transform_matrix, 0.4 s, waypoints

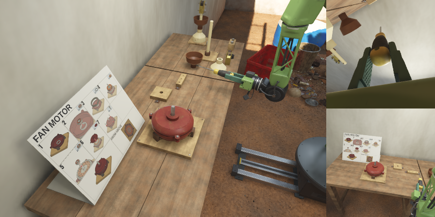R 792 -255 104, 71 -70 0, 69 70 17, 32. Base. Camera 1312 648 728, -16 -74 -65, -98 21 0
matrix: 0.124 0.691 0.712 0.792 0.119 0.702 -0.702 -0.255 -0.985 0.172 0.005 0.104; gripper: 0.032
base: 0.000 0.000 0.000

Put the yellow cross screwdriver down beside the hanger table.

matrix: -0.040 0.616 0.786 0.777 0.036 0.787 -0.615 -0.288 -0.999 0.004 -0.054 0.048; gripper: 0.000
